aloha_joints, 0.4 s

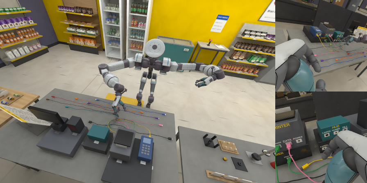R joints 118 56 -82 106 48 -54 106, 883 -194 141, 32 55 -77, 87 -50 0, 49, tips 21 10 153, 22 105 155, 8 55 93. L joints 123 111 -69 107 148 -78 3, 441 521 345, -20 -73 -65, -97 26 1, 10, tips 24 -36 133, 26 -80 135, 9 -55 93. Torso joints 292. Base. Camera 1491 18 1013, -74 -9 -67, -20 98 9
[2.149, 1.930, -1.205, 1.863, 2.577, -1.362, 0.048, 0.09, 0.024, -0.036, 0.133, 0.026, -0.080, 0.135, 0.009, -0.055, 0.093, 2.053, 0.976, -1.432, 1.854, 0.835, -0.950, 1.843, 0.42, 0.021, 0.010, 0.153, 0.022, 0.105, 0.155, 0.008, 0.055, 0.093, 0.292, 0.000, 0.000, 0.000]

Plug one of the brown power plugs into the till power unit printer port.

[2.149, 1.930, -1.206, 1.861, 2.577, -1.363, 0.047, 0.09, 0.024, -0.036, 0.133, 0.026, -0.080, 0.135, 0.009, -0.055, 0.092, 2.050, 0.946, -1.425, 1.855, 0.785, -1.015, 1.921, 0.33, 0.023, 0.019, 0.142, 0.023, 0.098, 0.144, 0.008, 0.055, 0.093, 0.292, 0.000, 0.000, 0.000]
